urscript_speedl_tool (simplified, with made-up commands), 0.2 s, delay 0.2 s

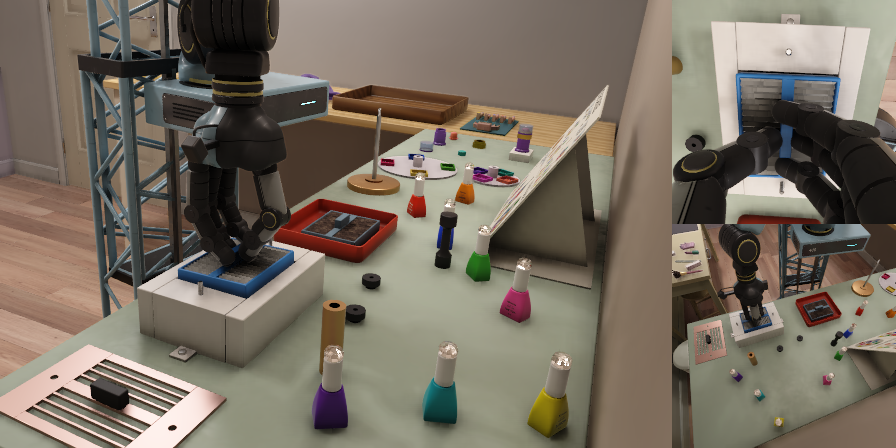R -106 306 702, 1 100 -4, -90 3 43, 6, tips 0 -14 175, 30 -2 174, 0 16 178, -30 2 175. Camera 407, 2 36 93, 100 -6 0

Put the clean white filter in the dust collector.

speedl(in_tool([0.001, -0.004, 0.046, -0.03, -0.05, 0.00]), a=5)
rq_move(255)
set_thumb([0.000, 0.005, -0.003])
set_index([0.000, 0.000, 0.000])
set_middle([0.000, 0.000, 0.000])
set_ring([0.000, 0.000, 0.000])
